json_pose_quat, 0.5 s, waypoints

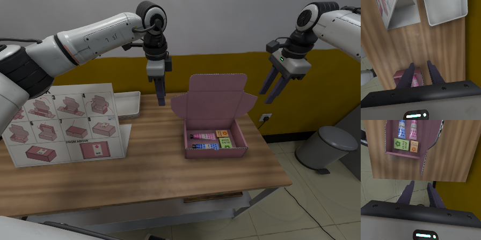R 658 -227 938, 9 2 -100, 97 23 9, 44. L 565 173 937, 9 2 -100, 97 22 9, 44. Base. Head 12 46. Camera 149 16 1264, 68 14 -72, 20 -98 0
{"right": {"position": [0.658, -0.227, 0.938], "rotation": [0.028, 0.620, 0.783, 0.036], "gripper": 0.044}, "left": {"position": [0.565, 0.173, 0.937], "rotation": [0.029, 0.623, 0.781, 0.033], "gripper": 0.044}, "base": [0.000, 0.000, 0.000], "head": [0.201, 0.800]}

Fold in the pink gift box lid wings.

{"right": {"position": [0.642, -0.166, 0.938], "gripper": 0.034}, "left": {"position": [0.577, 0.111, 0.937], "rotation": [0.027, 0.624, 0.781, 0.032], "gripper": 0.034}}
